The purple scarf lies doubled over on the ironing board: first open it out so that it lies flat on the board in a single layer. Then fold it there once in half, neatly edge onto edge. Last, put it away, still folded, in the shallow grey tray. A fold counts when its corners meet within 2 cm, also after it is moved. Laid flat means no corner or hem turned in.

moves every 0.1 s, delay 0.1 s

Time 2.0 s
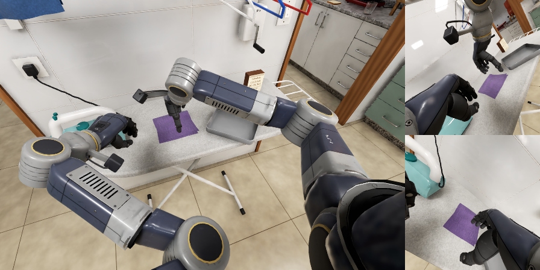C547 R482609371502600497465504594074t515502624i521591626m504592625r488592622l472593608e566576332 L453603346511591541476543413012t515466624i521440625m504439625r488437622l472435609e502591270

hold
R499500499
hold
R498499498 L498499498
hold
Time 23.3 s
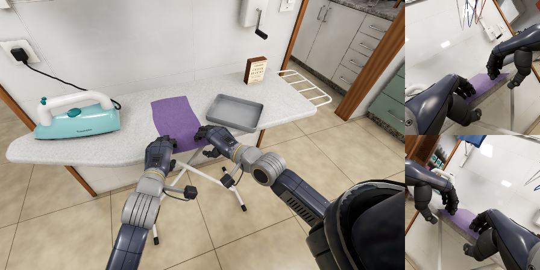C547 R504624356448572546456431558036t515521624i521572625m504572626r488573622l473575609e598616263 L481624347511573568504568427037t515479624i521428625m504426626r488427621l472426609e452634224

R500506497511502505500 L502506497513498503500
R499506496510502505500m500492497 L502506497512497503500
R499506497510503505500m500493497e505496502 L502506498511497502500m501507498
R500506498510503505500e509493510 L502505498511497502500
R501506499508503504500e507494509 L503504498509498502500m501508497
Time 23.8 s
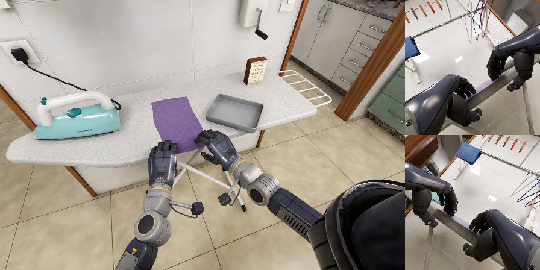C547 R504625355444554562467416543035t515521624i521572625m504571625r488573622l473575609e600615262 L482626347503555583502583445037t515479624i521427625m504427626r488427621l472426609e448634220

Rm500494498 L502503498505500501500
Rm500494498 Lm500508497
hold
Rm500494498
Rt500504500i500496500m500497499r500494500l500495500 L501501499t500496500i500505500m500503499r500504501l500505500
R501500500m500499500 L501500499m500501500
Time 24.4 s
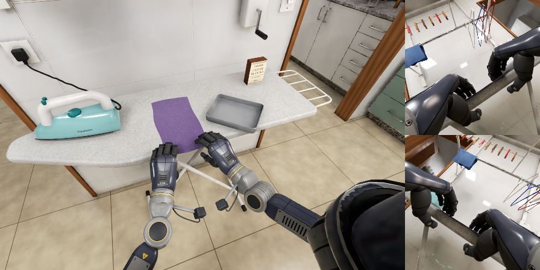C547 R504626355443549566470413539036t515521624i521573625m504572625r488573622l473575609e600614263 L482626347502549587502587451037t515479624i521427625m504427625r488427621l472426609e447634220

R501499500t500504500i500495500m500499500r500494500l500495500e503498503 L501498499t500496500i500505500r500505500l500505500
R501498500t500503500i500494500m500500501r500493499l500495500e504497505 L501497500t500497500i500506500m500501500r500506499l500505500
R501497500t500503500i500494500m500501500r500493499l500495500e503497504 L501496501t500497500i500507499m500499500r500506499l500505500
R501497500t499503501i500493500r500493499l500495500e502497503 L500496500t500497500i500507499m500499500r500505500l501505500
R500497500t499503500i500493499r500493499l500495500e502498503 L500496500t500497500i500506499r500505500l501506500
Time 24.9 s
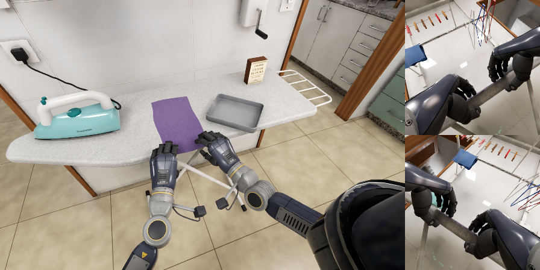C547 R504624355444549566470413539027t516527624i521567626m504572625r487565622l472566609e602613265 L482624348502550587502587450028t515473624i521433626m504428625r488434621l472435609e448634220

R500496500t500504500i500492499r500494499l500495500e501498504 L500496500t500497500i500505500r500505500l500505500
R499496500t500505500i500493499r500494500l500495500e501498504 L499495500t500497500i500504500r500505500l500505500
R499496500i500494500r500494500l500495500e501498504 L499495500t500497500i500504500r500505500l500505500
R499496500t500505500i500494500r500494500l500495500e502498504 L499495500t500497500i500505500r500505500l500505500
R499496500t500505500i500494500r500494499l500495500e502498504 L499495500t500496500i500504500r500505500l500506500
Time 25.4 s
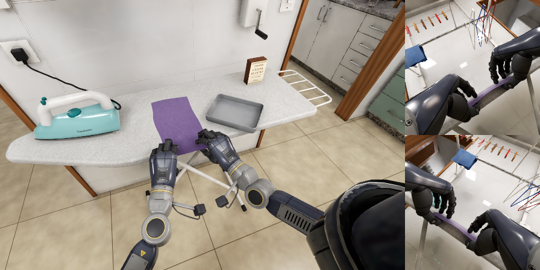C547 R504623356444550566470413540017t515533625i521558626m504572625r487557622l472558609e603612267 L482623348502550587502587450020t515469624i521440625m504427625r488442622l472443609e448634221

R500496500t500505500i500493500r500493499l500494500e502498503 L499496500i500505500r500505500l500506500
R500496500t500505500i500493499r500494500l500494500e502498503 L500497500t499496500i500505500r500505500l500505500
R500496500499501499500t500505500i500492498r501495500l501495500e499501500 L499496500499499499500t499496500i500505500r500506500
R500495501495501498500t500506500e490511488 L498492500496499498500t500496500i500505500r500506500
R499491500494500498500t500508499e483517480 L499491499494500498500t500496500i500505499
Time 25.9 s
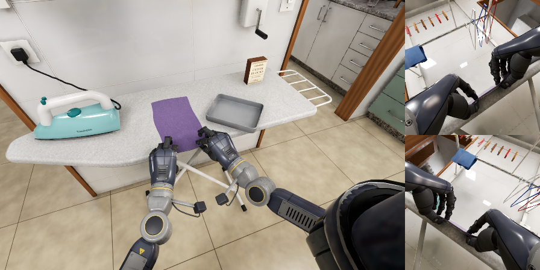C547 R504621356445552566469414541009t515538625i522552626m504572625r487549622l472550610e602613265 L482620349502551586503586449011t515463624i521447626m504427625r488450622l472451610e450634222

R499492498497499499500t500506498m500499500r500506500l500505500 L500494499496501499500t500495500i500506498
R499496498t501512495i499492497m500497499l500507500 L500497499t500493499
Rt501513495 Lt501491497i499505498m500502499r500493499l501492500
Rt502514496i498491497 Lt501484494i499510497m500505499l500493500
Rt502514495m500499500 Lt502477491i498513495m500506499
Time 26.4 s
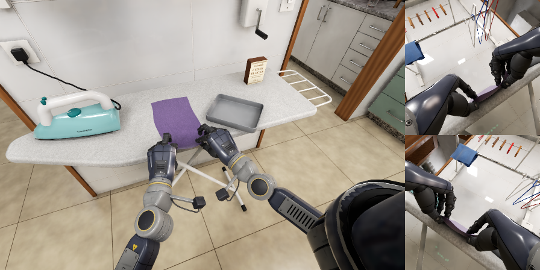C547 R503619356445555563468417545006t514540625i522552626m504570624r488554622l473555609e599616262 L482618349503555583504583445009t515463625i521449626m504428625r487451622l472449609e451634222

Rt503515495i498489496m500499500
R500499498t503516495m500499500 L501500498i499513495r500501500
Rt504516494i499488495m500499500 Li501514494m500502500r500502500
R500499499t504518493i499487495m500499500 Ll501501500
Rt504518493m500498500 Lt503480492i498514494
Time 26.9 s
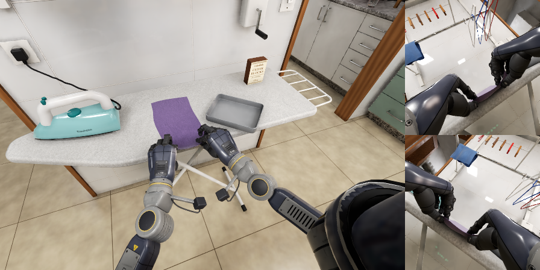C547 R503619356445555563468417545004t513541625i520553626m504568624r488555622l473556609e599615262 L482619348503555583504583445002t515459624i523449626m504434624r487444623l472444609e450634222

Rt504519493i500485495
Ri500485494
R501499495499498500500t504519492i498485494r500499499 L501499495499500499500r501503499
R506498486497493499500t504520492i497485494m500499500r500498499l500499500 L504498485497500499500
R509497478496489498500t504521492 L507497477496500499500
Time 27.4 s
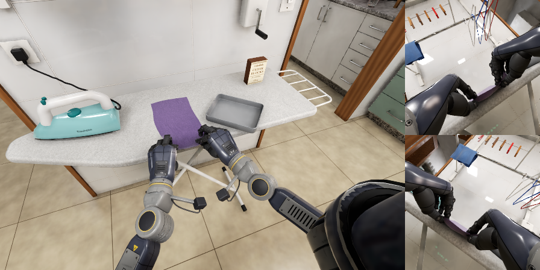C547 R504618355443556560467417545002t512543624i521553626m504566624r487556622l473556609e606609266 L483619347503556583504583444002t515458624i522449626m504435624r487444623l473445609e449634221

R510497475496488497500 L509497474495500498500r500503499
R509497475496488497500m500499500r500497500 L509497473495500498500
R509497476495487498500t503520492 L508497474495500498500
R507497480496489498500 L506498478496500498500
R503498489498494498500t504520492 L502499488
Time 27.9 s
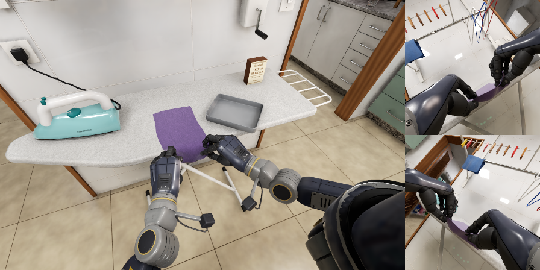C547 R509617341434563541452423542000t514545624i526552626m504565624r487554623l473555609e621575281 L487617333505563577507577437002t515458624i522449626m504435624r487444622l473445609e441633217

R501500496l500499500 L500499496
Rm500499500
hold
R500499499t503520492
hold
L498499499
hold
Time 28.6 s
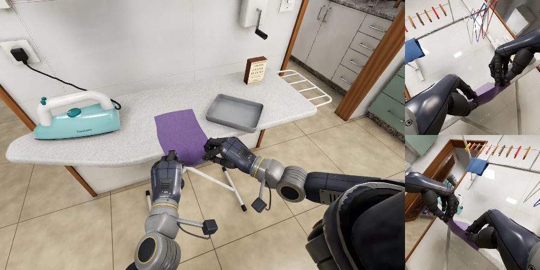C547 R510617340434564539450424542000t514545624i526552626m504564624r487555623l473554609e621573281 L488617332506564577507576436001t515458624i522449626m504435624r487444622l473445609e441633217

Rr501497499 L499499499
hold
L499499499
R500499500 L499498500
R497490507495500497500 L496490507495499498500
R494480514490501493500 L493480514488499496500
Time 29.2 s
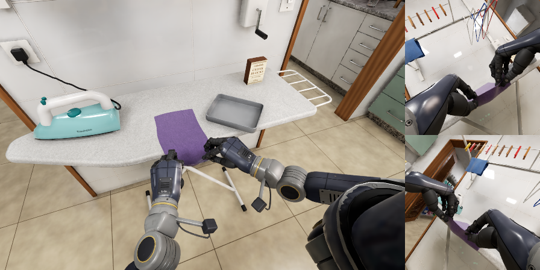C547 R510617340434565538450425543000t514546624i527552626m504564624r488554623l473554609e621573281 L488617332506565576507575435001t515458624i522449626m504435624r487445622l473445609e441633217

R492479514489501492500 L493478516487500496500
R492482511491500493500 L494482513489501496500
R495483510492501494500e480561488 L494484511491501496500t502481492
R496485512491503494500e481537508 L494485513490500496500e535493528
R493487517489504492500e485509533 L492486518487500496500e542488539
